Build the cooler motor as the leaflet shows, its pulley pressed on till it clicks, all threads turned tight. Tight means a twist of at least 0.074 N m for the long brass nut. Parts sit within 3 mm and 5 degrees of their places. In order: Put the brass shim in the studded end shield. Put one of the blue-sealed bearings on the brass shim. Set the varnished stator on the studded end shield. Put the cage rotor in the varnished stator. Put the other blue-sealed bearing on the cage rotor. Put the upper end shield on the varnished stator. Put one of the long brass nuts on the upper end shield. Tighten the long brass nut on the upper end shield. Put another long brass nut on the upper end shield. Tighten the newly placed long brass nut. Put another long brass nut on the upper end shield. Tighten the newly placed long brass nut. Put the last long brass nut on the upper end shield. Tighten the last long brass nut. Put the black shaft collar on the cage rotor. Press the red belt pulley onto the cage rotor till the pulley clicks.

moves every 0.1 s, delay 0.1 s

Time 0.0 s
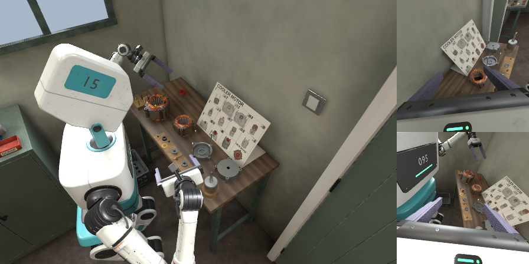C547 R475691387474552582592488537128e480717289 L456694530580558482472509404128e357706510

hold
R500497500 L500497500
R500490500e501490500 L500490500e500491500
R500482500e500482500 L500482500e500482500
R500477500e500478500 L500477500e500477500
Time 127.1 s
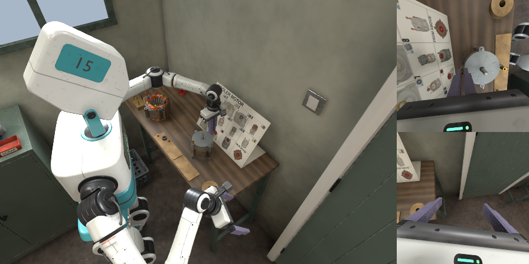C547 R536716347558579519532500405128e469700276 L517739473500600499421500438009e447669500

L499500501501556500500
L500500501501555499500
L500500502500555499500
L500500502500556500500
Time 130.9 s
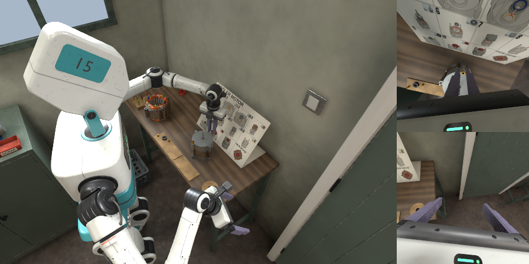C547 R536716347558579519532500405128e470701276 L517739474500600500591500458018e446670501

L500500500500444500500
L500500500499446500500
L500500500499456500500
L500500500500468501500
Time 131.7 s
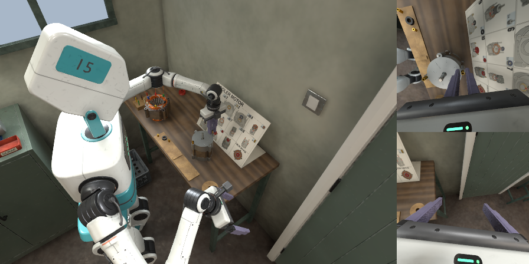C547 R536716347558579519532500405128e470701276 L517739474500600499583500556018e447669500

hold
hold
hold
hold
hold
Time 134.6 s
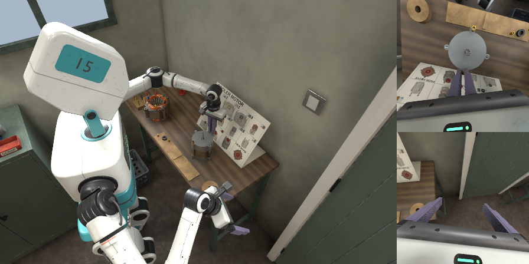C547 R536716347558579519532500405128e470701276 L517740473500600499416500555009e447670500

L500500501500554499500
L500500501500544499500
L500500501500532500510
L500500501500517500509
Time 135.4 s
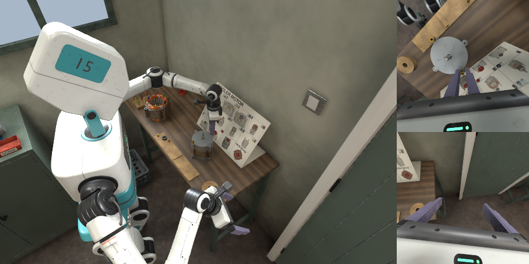C547 R536716347558579519532500405128e470701276 L517740474500600500493500600018e447670500

hold
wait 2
L500500500500477500500
L500500500500454500500e499497501
L500500500500445500500
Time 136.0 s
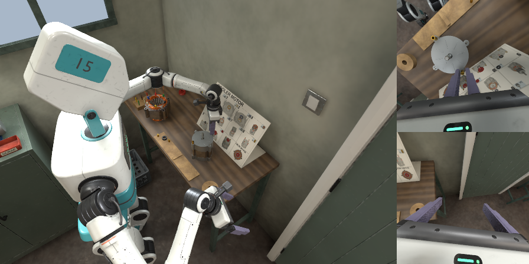C547 R536716347558579519532500405128e470701276 L517740474500600499480501598018e446670501

L501500500500444500500
L501500500500444500500
L500500500500445501500
L500500500499445500500
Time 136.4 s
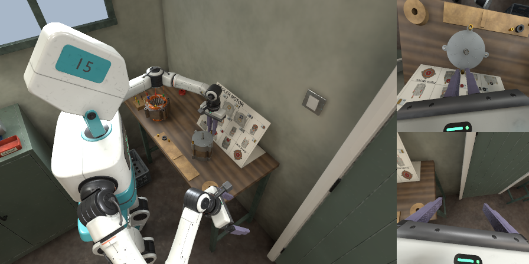C547 R536716347558579519532500405128e470701276 L517740474500600500414500551018e446669501

L500500500499444500500
L500500500500444500500
L500500499500445501500
L500500499500445501500e499497500
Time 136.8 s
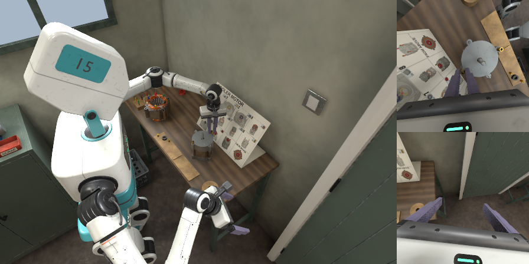C547 R536716347558579519532500405128e470701276 L517740474500600499402500480018e446670501

L500500500500444500500
L500500500500444500500
L500500500500444500500
L500500501500444500500
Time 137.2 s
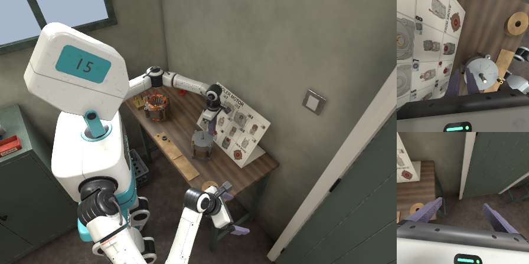C547 R536716347558579519532500405128e470701276 L517740474500600500449500414018e447669500

L500500500500445500500
L500500500500445500500
L500500500500444500500
L500500500499444500500
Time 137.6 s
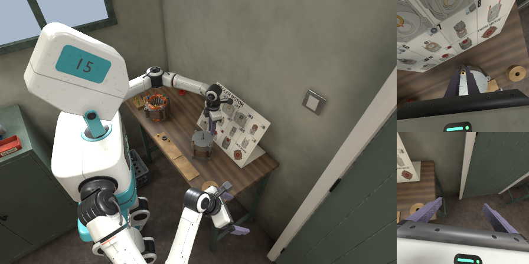C547 R536716347558579519532500405128e470701276 L517740474500600500529500404018e447670500

L500500500499445500500
L500500500500445501500e501497499
L500500500500444501500
L500500500500444500500
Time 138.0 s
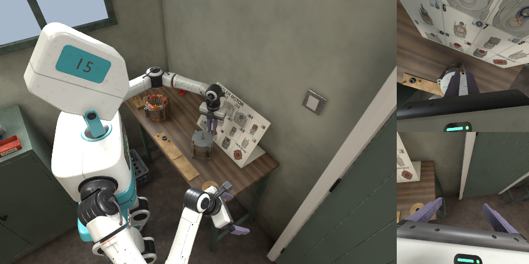C547 R536716347558579519532500405128e470701276 L517740474500600499594500467018e446670501

L500500500500446500500
L500500500500456501500
L500500500500468501500
L500500500500483500500
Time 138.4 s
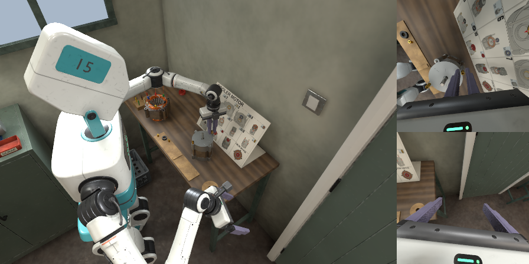C547 R536716347558579519532500405128e470701276 L517740474500600500591500542018e447669500

hold
hold
L500500500500500500482
hold
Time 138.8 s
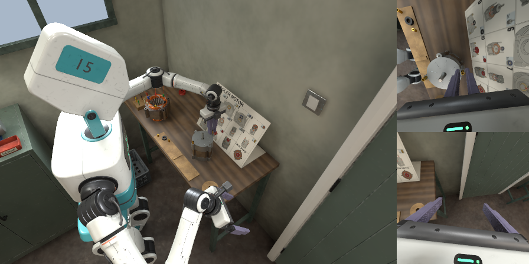C547 R536716347558579519532500405128e470701276 L517740474500600500583500556018e447670500

hold
hold
hold
hold
L500500500500504500500
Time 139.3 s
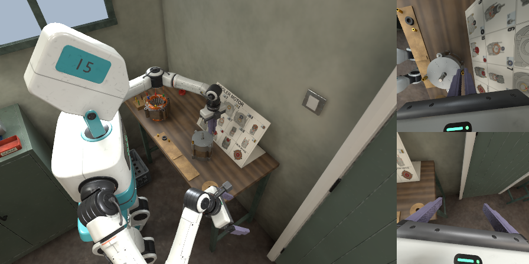C547 R536716347558579519532500405128e470701276 L517740474500600500583500556009e447670500

L500500500500524500500
L500500500500544500500
L500500500500553500500
L500500500500555499500
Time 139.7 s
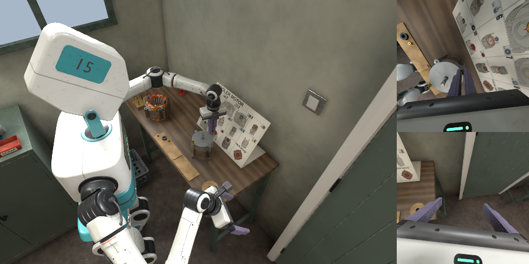C547 R536716347558579519532500405128e470701276 L517740474500600500597500524009e447670500

L500500500500556499500
L500500500500556499500
L500500500500556499500
L499500500500556499500
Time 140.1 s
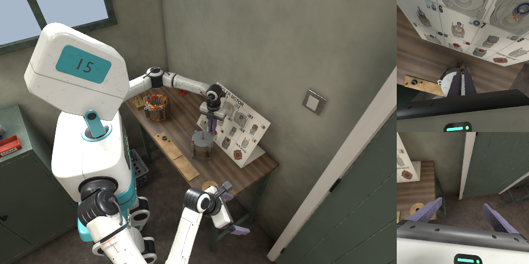C547 R536716347558579519532500405128e470701276 L517740474500600499583500445009e447670500

L499500500500555499500
L499500500500555500500e500497500
L499500500500556500500
L499500501500556500500
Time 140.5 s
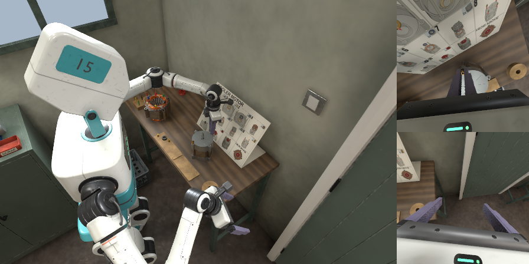C547 R536716347558579519532500405128e470701276 L517740474500600500515499401009e447670500

L499500501500556500500
L499500501500555499500
L499500501500555499500
L499500501500556500500
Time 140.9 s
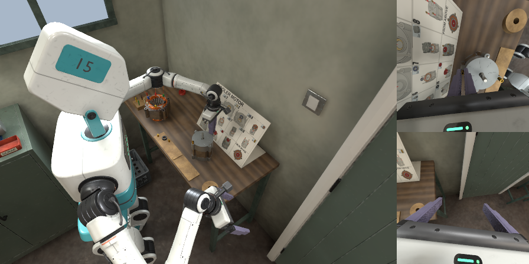C547 R536716347558579519532500405128e470701276 L517740474500600499436500423009e447669500

L499500501501556500500
L499500501501555500500
L500500501501555500500
L500500501500556500500
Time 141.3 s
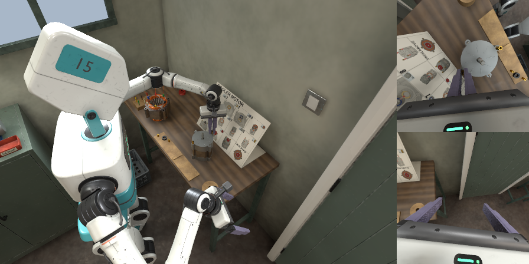C547 R536716347558579519532500405128e470701276 L517740473500600499400500496009e446670500

L500500501500556499500
L500500501501556499500
L500500501501556499500
L500500501500553499500
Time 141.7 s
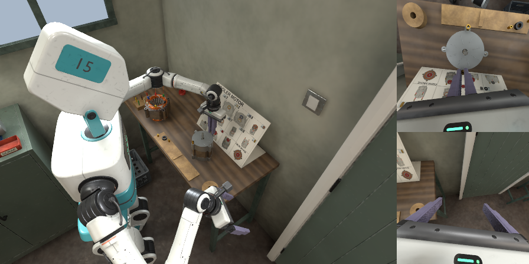C547 R536716347558579519532500405128e470701276 L517740474500600499430501572009e447670500

L500500501500544500500e500497500
L500500501500532500510
L500500501500517500509
hold
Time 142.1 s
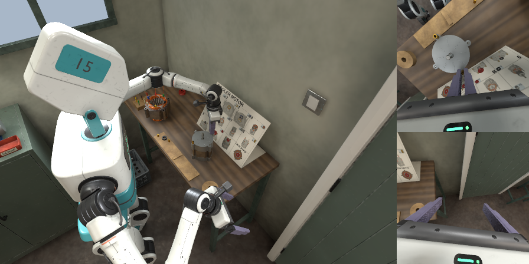C547 R536716347558579519532500405128e470701276 L517740474500600499489501599009e447669500

hold
L500500500500500499500
hold
L500500499500500500500
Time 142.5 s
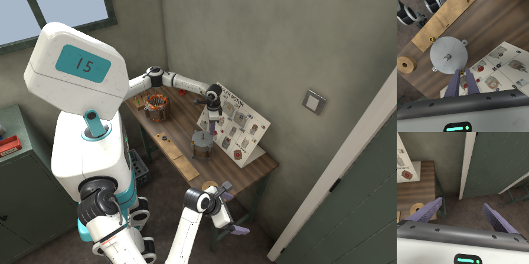C547 R536716347558579519532500405128e470701276 L517740474500600500494500600018e446669501

hold
hold
hold
hold
L501500500500477500500
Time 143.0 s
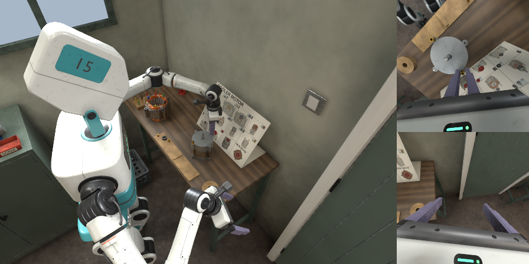C547 R536716347558579519532500405128e470701276 L517740474500600500494500600018e446669501

L501500500500453500500
L500500500500445500500
L499500500499445500500
L499500500499444501500
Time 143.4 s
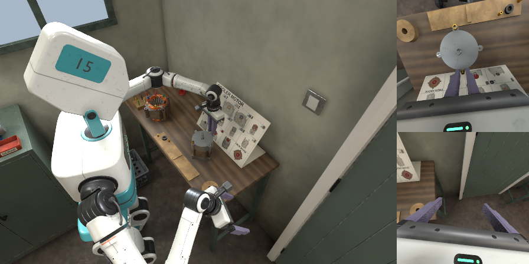C547 R536716347558579519532500405128e470701276 L517740474501600500435500576018e446669500

L500500500500444501500
L500500500500444500500
L500500500500445500500e499496501
L500500500500445500500
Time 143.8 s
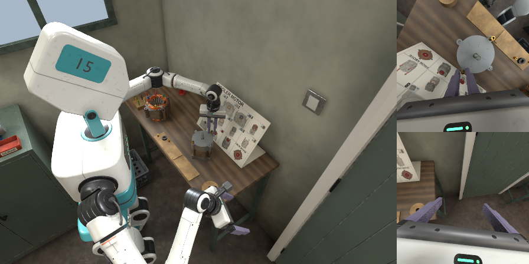C547 R536716347558579519532500405128e470701276 L517740474500600500400500502018e446670501

L501500500500444500500
L500500500499444500500
L500500500499444500500
L500500500500444500500
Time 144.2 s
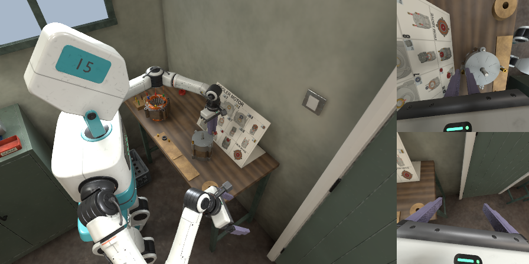C547 R536716347558579519532500405128e470701276 L517740474500600499432500427018e446669501

L500500500500445501500
L500500500500445500500
L500500500500444500500
L500500500500444500500
